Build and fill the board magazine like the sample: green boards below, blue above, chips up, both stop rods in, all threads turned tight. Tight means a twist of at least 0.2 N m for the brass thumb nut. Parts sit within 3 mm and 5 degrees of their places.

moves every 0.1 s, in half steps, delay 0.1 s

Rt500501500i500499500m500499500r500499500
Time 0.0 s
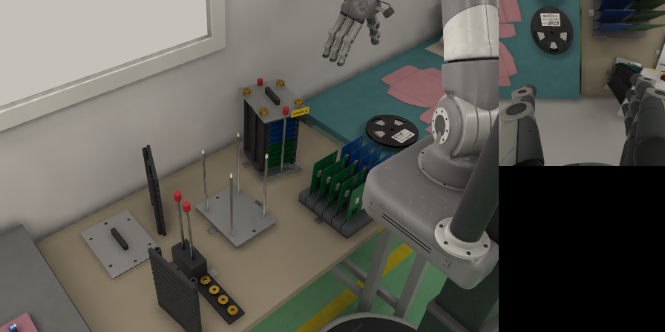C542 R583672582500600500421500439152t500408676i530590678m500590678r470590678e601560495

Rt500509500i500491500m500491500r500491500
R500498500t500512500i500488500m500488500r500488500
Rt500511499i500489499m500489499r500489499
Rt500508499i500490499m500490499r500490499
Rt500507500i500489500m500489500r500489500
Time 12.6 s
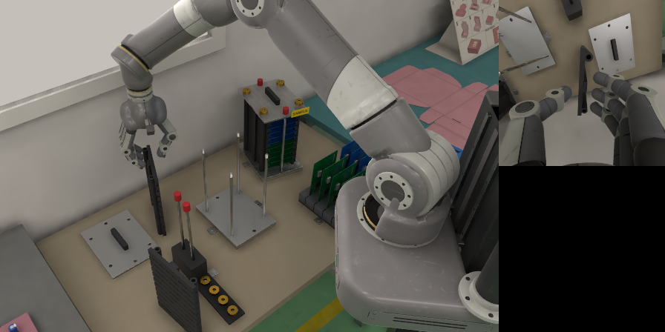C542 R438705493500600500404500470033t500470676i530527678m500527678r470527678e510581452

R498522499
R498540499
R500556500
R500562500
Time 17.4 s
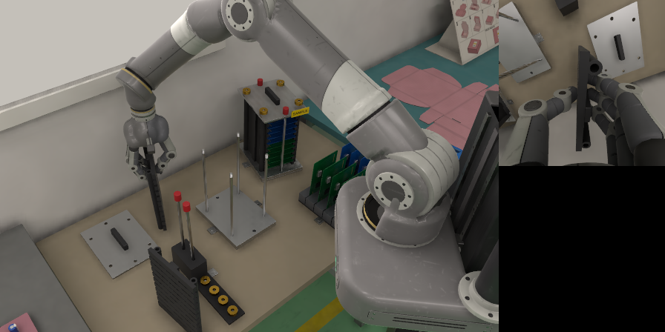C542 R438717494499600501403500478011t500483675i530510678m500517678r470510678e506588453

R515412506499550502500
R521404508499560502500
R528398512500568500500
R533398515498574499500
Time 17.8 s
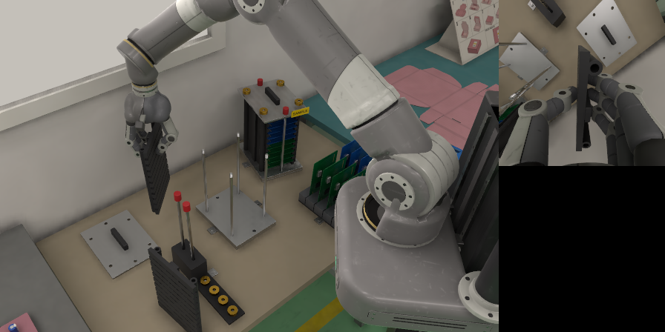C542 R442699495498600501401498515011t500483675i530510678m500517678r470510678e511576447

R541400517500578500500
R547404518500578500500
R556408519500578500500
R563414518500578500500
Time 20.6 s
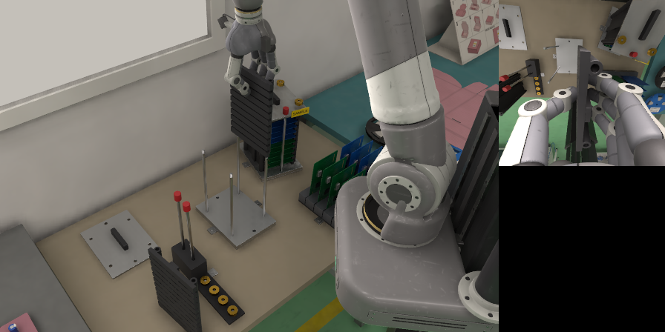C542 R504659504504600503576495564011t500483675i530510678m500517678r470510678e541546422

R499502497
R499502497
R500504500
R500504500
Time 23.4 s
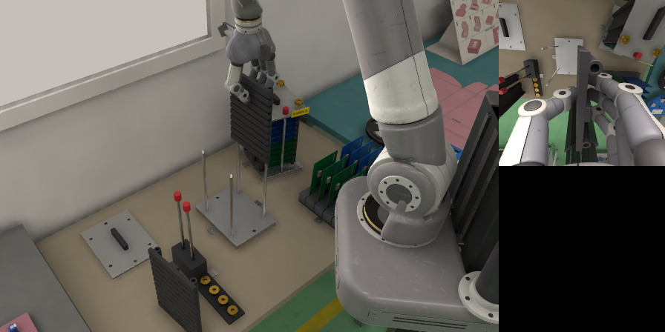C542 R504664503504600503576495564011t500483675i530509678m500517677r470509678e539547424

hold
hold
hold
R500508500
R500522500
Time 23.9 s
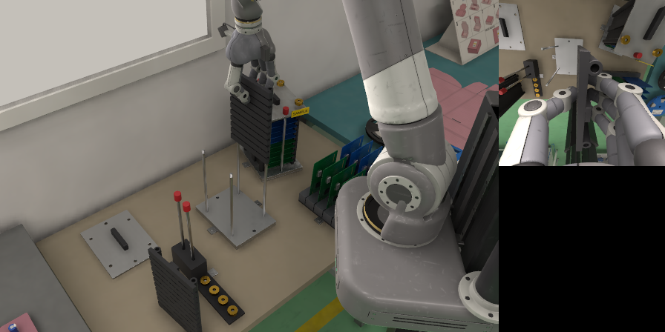C542 R504665503504600503576495564011t500483675i530509678m500517677r470509678e539547424

R501544498
R500564500
R500582500
R500594500
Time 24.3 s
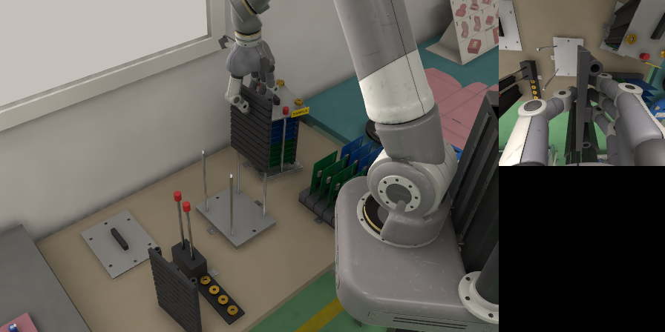C542 R504674504504600503577495564011t500483675i530509678m500517677r470509678e535549427

R501598498
R500596500
R500596500e468542546
R500596500e472544548
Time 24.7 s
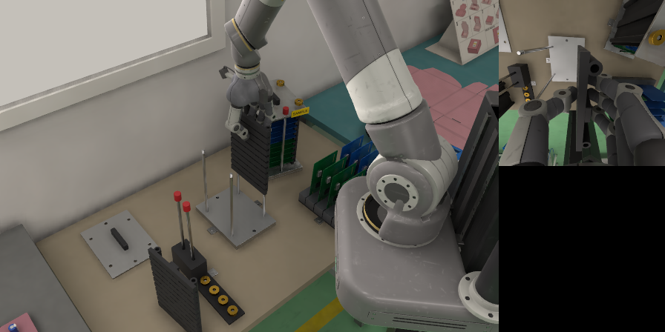C542 R504696503504600503577495564011t500483675i530509678m500517677r470509678e526557436

R500590500
R500578500
R500548500
R500522500
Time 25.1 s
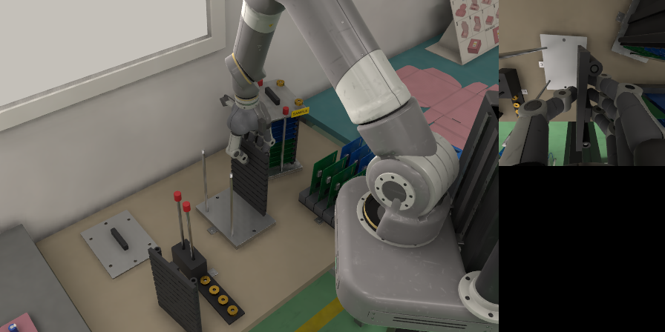C542 R504716503505600503576495564011t500483675i530509678m500517677r470509678e519568446

hold
R500500500
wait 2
R500500500t500510497i500494498m500493498r500494498
Rt500500499i500499500m500499500r500499500
Rt500499500i500501500m500501500r500501500
Rt500498500i500503500m500503500r500503500
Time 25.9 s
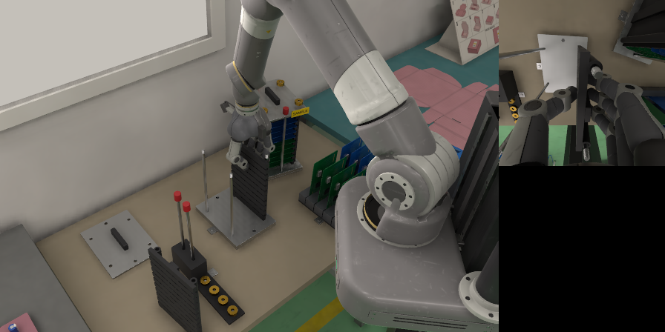C542 R504719504504600503576495564013t500481675i530510678m500518678r470510678e519569448

Rt500497500i500504500m500504500r500504500
Rt500492500i500513500m500508500r500513500
Rt500488500i500515500m500509500r500515500
Rt500492500m500505500
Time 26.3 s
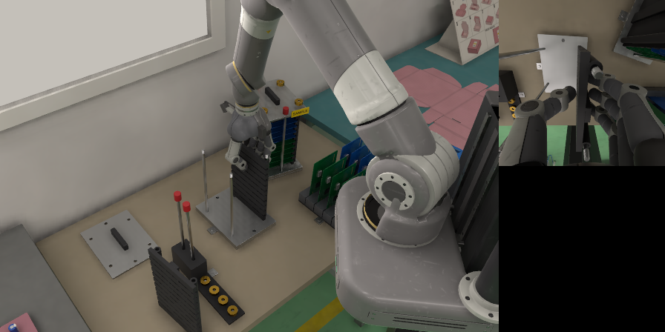C542 R504720504504600503576495564024t500476675i530518678m500524678r470518678e519569448

Rt500496500m500502500
hold
hold
Rr500501500
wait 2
R500486500
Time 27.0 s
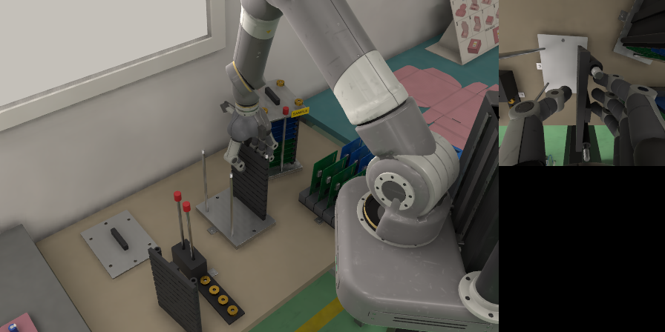C542 R504720504504600503576495564033t500470676i530527678m500527678r470527678e519569448

R500468500
R501442498
R500424496
R496426486
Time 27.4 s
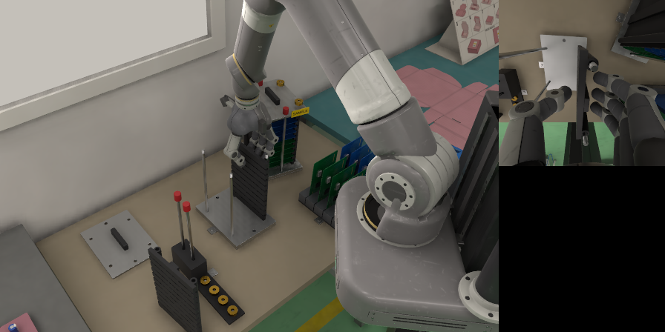C542 R504713503504600503576495564033t500470676i530527678m500527678r470528678e521565444

R491438472498498499500
R479446441498496499500
R472448414
R465454396499496502500
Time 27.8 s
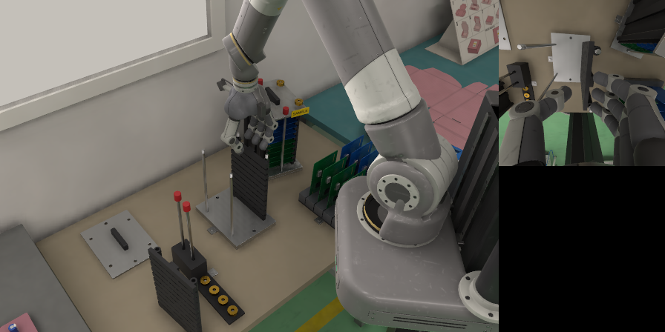C542 R502698496504600503576495565033t500470676i530527678m500527678r470528678e526556433

R463460393
R461468392497496501500
R458476390
R456482389498496499500e525482457
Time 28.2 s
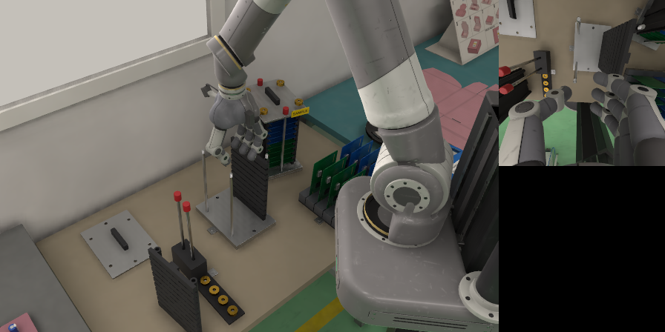C542 R494689473502600503574496567033t500470676i530527678m500527678r470528678e532547417

R456488389497496501500e519486463
R455498390497496501500e507492465
R452508391497496501500
R450518392497496501500
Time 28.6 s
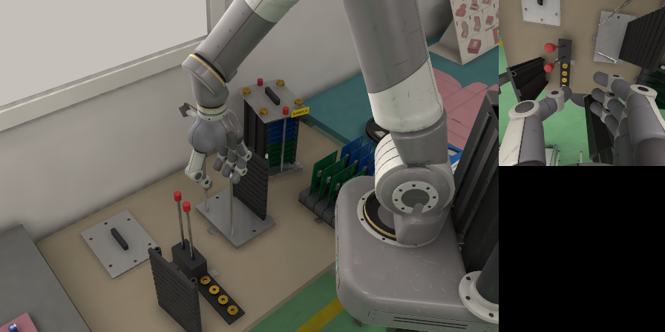C542 R484686448502600502572497569033t500470676i530527678m500527678r470528678e536544407

R449526394496496502500
R450536399
R451546406499496502500
R453552414499496502500
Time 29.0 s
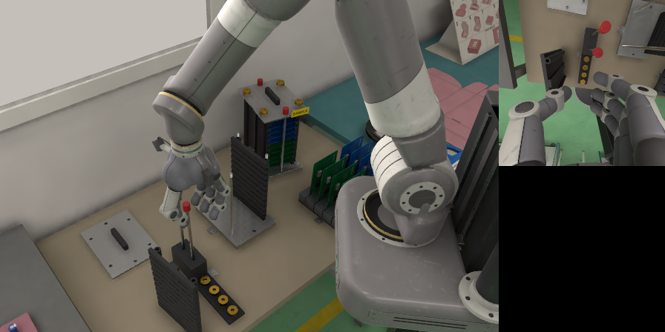C542 R473692425501600501570498571033t500470676i530527678m500527678r470528678e530546400

R460552430496498502500
R472542453496498502500
R484528477
R493514492
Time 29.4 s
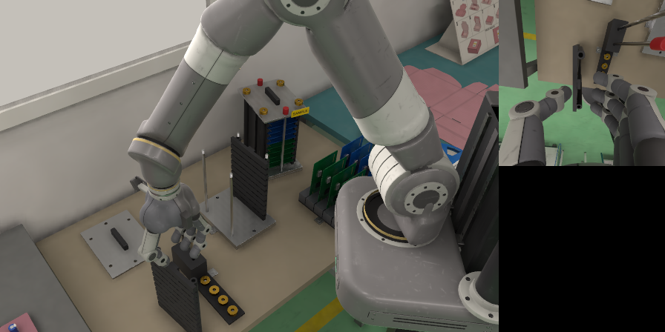C542 R464703409501600500569499573033t500470676i530527678m500527678r470528678e518553394

hold
hold
hold
R499510502
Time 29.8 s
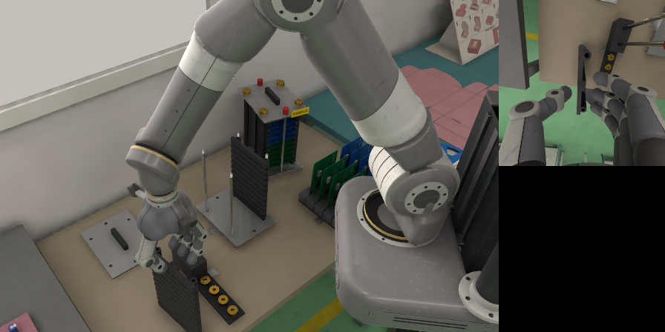C542 R463705408500600500569500573033t500470676i530527678m500527678r470528678e517554394

R497524501500498500500
R497542501
R499556502
R499560502
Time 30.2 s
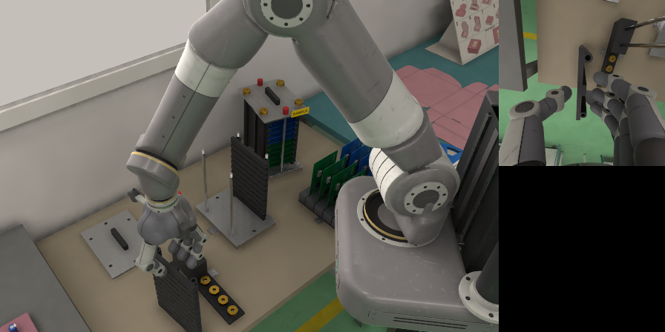C542 R463710408500600500568500573033t500470676i530527678m500527678r470528678e513557395

R500556500
R500540500501500503500
R500524500
R502510501
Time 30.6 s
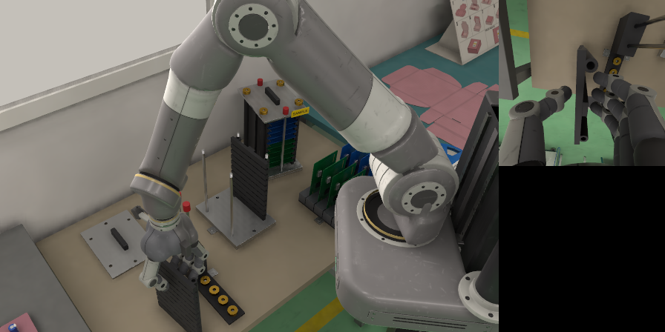C542 R463722408500600500568500573033t500470676i530527678m500527678r470528678e504564396

R500502500
R500500500
Rt500503500i500496500m500496500r500496500
Rt500504500i500495500m500495500r500495500
Rt500504500i500495500r500495500
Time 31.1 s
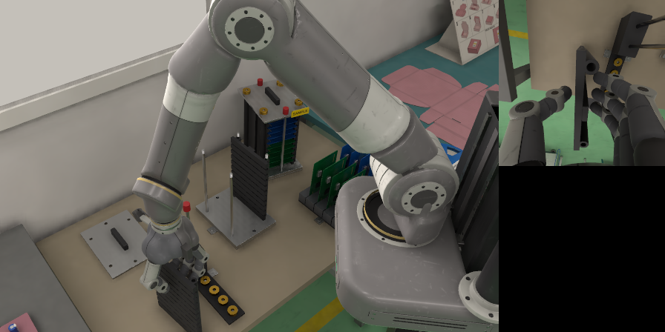C542 R463723408500600500568500573032t500471676i530527678m500526678r470527678e503565396

Rt500504500i500495500m500495500r500495500
Rt500504500i500495500m500495500r500495500
Rt500504500i500495500m500495500r500495500
Rt500504500i500495500m500495500r500495500
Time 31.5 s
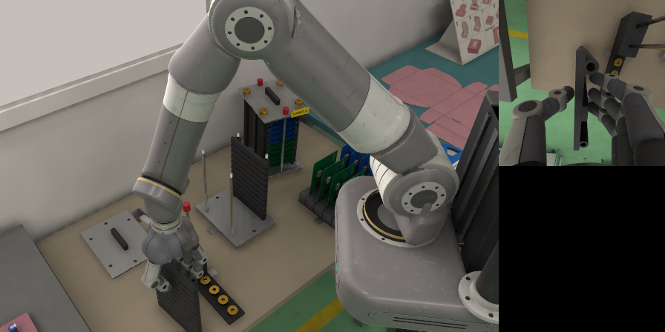C542 R463723408500600500568500573021t500475675i530520678m500520678r470521678e503565396

Rt500504500i500495500m500495500r500495500
Rt500504500i500495500m500495500r500495500
Rt500499500i500495500m500500499r500495500
Ri500495500m500500499r500495500
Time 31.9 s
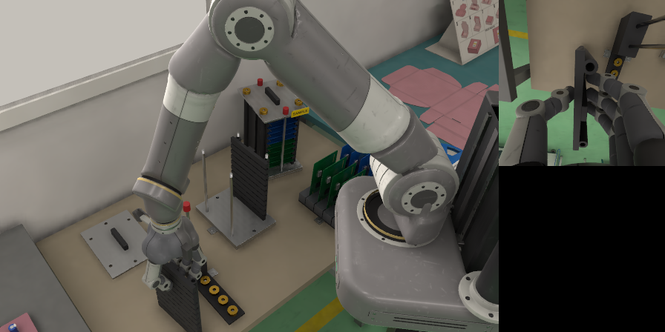C542 R463723408500600500568500573014t500479676i530514678m500516679r470515678e503565396

Ri500495500r500495500
Ri500495500r500495500
Rt500508498i500497498m500496499r500497498
Rt500516494i500494496m500492497r500494496
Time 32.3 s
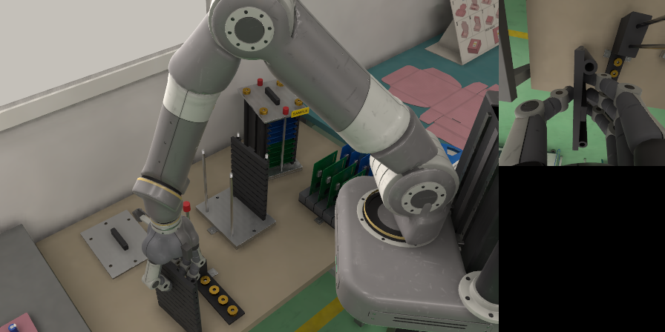C542 R463723408500600500568500573016t500478676i530509678m500517678r470509678e503565396

Rt500523490i500491495m500489496r500491495
Rt500520491i500490495m500489496
Ri500489496m500488496r500490496
hold
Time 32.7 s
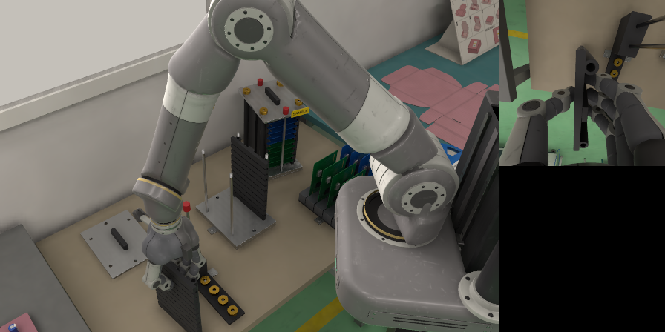C542 R463723408500600500568500573011t500481675i530508677m500516677r470508677e503565396

hold
R500498500
R500496500
R499490502500498500500
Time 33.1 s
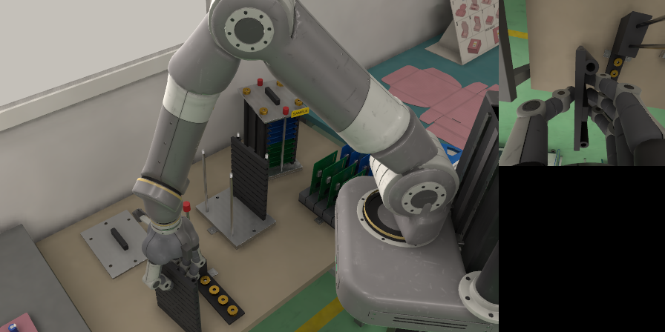C542 R463723408500600500568500573011t500481675i530508678m500515678r470508677e503565396

R500482500500496500500
R502468501500492500500
R503454502500484500500
R504434505500472500500
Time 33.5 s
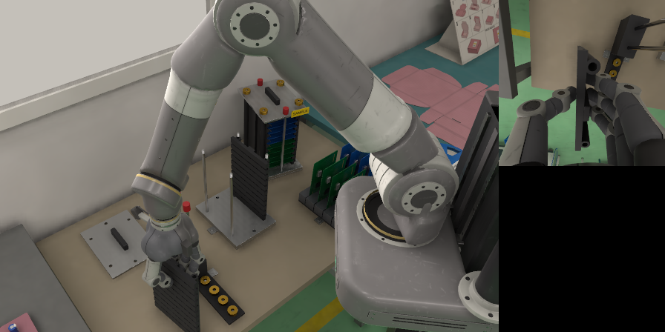C542 R463720408500600500565500576011t500481675i530508678m500516678r470508677e506562396

R506418506500462500500
R510406511501452498500e574450520
R512398516501440498500i500490495m500487495
R515392525501432498500
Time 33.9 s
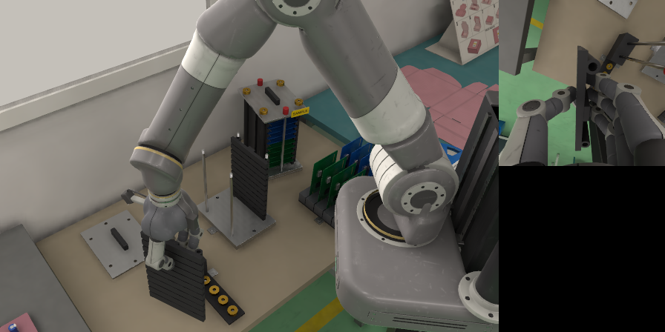C542 R464703410500600501542500591011t500481675i530508678m500516678r470508677e519552398

R520390530501426498500
R524392535501424498500
R525396540501424498500
R527406548501428498500
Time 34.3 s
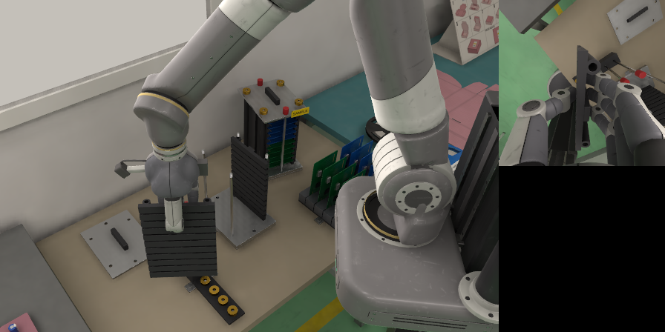C542 R468679416499600502488498599011t500481675i530508677m500515678r470508677e540542402

R527416553500430500500
R526424559500432500500
R524432565501434498500
R523440571501434498500
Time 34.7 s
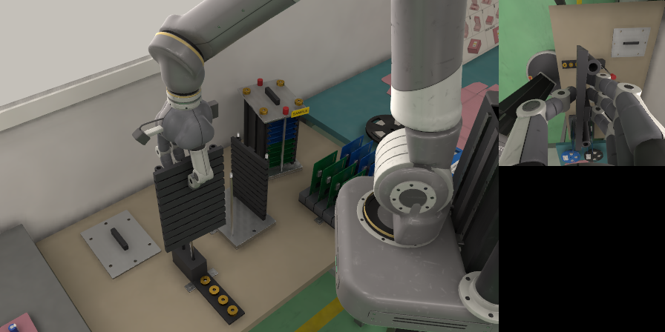C542 R475661428498600501438497579011t500481675i530508677m500515678r470508677e556539402

R522452578501434498500
R520460581502434501500
R518474585502434501500
R517486586500434500500
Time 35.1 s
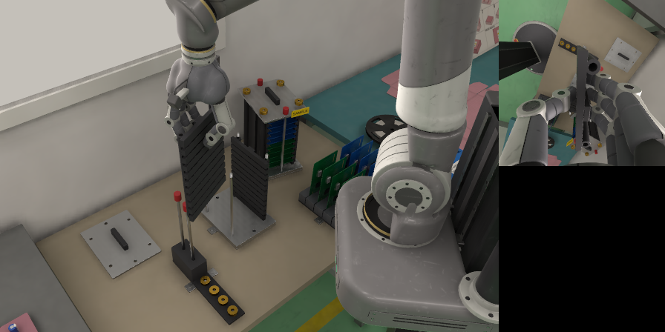C542 R479650444497600501408497539011t500481675i530508677m500515678r470508677e561538403

R512496590501434498500
R508506593502434501500
R508516590502434501500
R508522586502436501500m500486494r500491496
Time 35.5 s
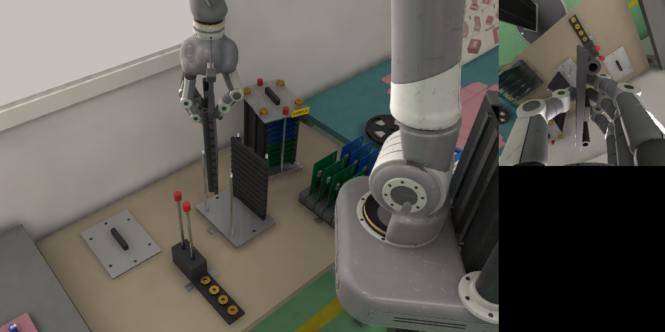C542 R482649464496600499401496489011t500481675i530508677m500515678r470508677e555539408

R506526577502442501500
R505524563502452501500
R505520547502462501500
R503512530502474501500
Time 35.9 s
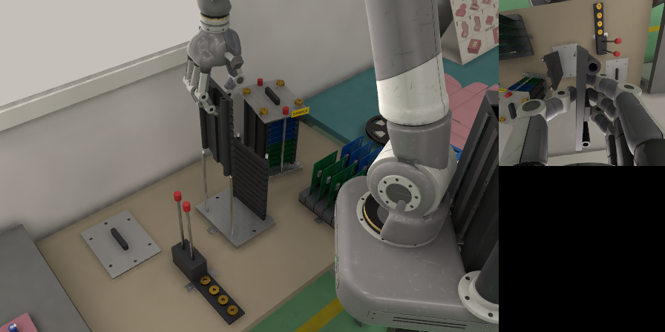C542 R484655481496600497415496448011t500481675i530508677m500515678r470508677e546543417

R502508517500484500500
R499502509500490500500
R501500503
R502498501
